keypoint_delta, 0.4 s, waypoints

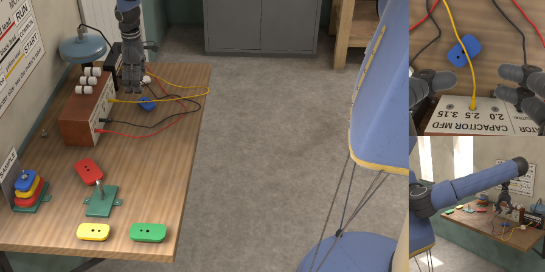R -259 941 1404, -1 100 0, -11 0 -99, 49, tips 0 -36 160, 15 35 162, -15 35 162. Base. Camera 1057, -3 64 77, 100 4 0

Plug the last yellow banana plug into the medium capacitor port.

R581460490503499503502499494t500499500i500501500m500501500 B500500500
